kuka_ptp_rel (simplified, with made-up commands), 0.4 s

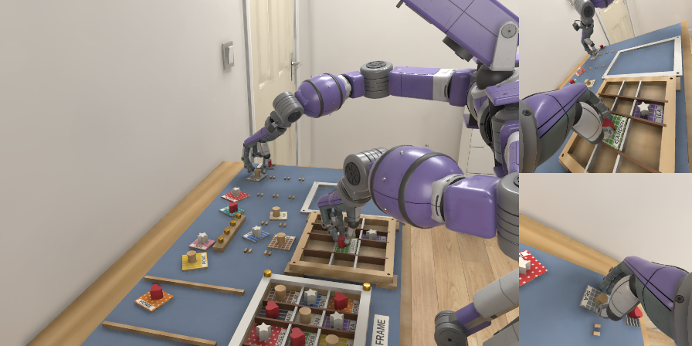R joints 122 31 -102 74 59 -63 70, 692 -174 38, 0 0 -100, 96 -27 0, 29, tips 15 25 124, 24 69 125, 6 69 125, -10 40 66. L joints 108 87 -86 136 86 -47 5, 384 208 52, -5 -7 -100, -71 70 -1, 10, tips 15 -34 124, 24 -60 126, 6 -58 125, -10 -43 55. Torso joints 369. Base. Camera 289 1052 531, 29 -89 -37, -96 -29 -5

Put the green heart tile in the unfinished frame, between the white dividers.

L: PTP_REL {A1 -1.42, A2 0.17, A3 -0.89, A4 2.89, A5 -8.61, A6 1.14, A7 4.73}
L: GRIP(0.0)
